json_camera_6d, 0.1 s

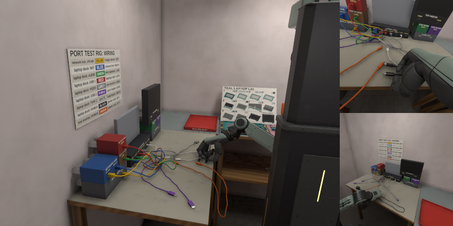R 190 248 1149, -29 95 -7, -83 -22 52, 5, tips 22 39 128, 24 74 131, 8 52 90, -13 48 80. Base. Camera 545, 1 -96 -27
{"arm": {"position": [0.190, 0.248, 1.149], "rotation": [-0.478, -0.206, -0.854, -0.829, -0.217, 0.516], "gripper": 0.005, "thumb": [0.022, 0.039, 0.128], "index": [0.024, 0.074, 0.131], "middle": [0.008, 0.052, 0.090], "ring": [-0.013, 0.048, 0.080]}, "base": [0.000, 0.000, 0.000]}

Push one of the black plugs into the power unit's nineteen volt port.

{"arm": {"position": [0.190, 0.249, 1.149], "rotation": [-0.478, -0.206, -0.854, -0.828, -0.217, 0.516], "gripper": 0.004, "thumb": [0.022, 0.040, 0.129], "index": [0.024, 0.071, 0.131], "middle": [0.008, 0.052, 0.090], "ring": [-0.013, 0.048, 0.080]}, "base": [0.000, 0.000, 0.000]}
